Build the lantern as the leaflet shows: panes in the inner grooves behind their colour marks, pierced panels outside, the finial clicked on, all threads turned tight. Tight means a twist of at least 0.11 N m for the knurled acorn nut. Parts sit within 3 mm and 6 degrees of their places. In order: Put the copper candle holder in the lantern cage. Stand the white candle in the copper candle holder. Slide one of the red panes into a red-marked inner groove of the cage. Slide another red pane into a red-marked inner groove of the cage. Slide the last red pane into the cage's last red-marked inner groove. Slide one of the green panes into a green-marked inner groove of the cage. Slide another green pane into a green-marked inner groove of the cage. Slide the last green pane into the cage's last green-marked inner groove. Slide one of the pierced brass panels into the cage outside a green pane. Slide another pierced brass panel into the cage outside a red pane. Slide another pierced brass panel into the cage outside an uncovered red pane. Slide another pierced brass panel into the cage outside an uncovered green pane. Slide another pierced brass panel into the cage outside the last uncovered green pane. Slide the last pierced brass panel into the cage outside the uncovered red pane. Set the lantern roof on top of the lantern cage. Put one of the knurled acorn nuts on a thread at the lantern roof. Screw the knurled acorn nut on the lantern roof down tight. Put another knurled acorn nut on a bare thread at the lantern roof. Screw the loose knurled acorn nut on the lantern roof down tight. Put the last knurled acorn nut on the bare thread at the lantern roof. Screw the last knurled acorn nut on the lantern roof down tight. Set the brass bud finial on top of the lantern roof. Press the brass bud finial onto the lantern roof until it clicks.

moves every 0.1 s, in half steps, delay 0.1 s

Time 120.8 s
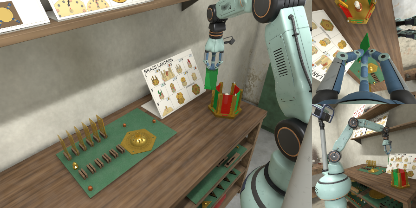C535 R562617495501600502475502403000t500492646i505504646m494505645e578531411

B501465499
B500464499
B500463500
B500464500
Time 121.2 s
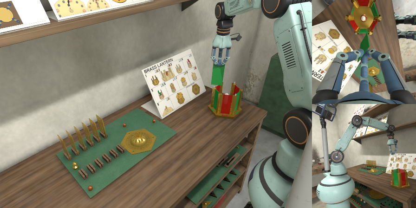C535 R575617507501600501475502403000t500492646i505504646m494504645e592531424

B501464500
B501465500
B500467500
B500470499
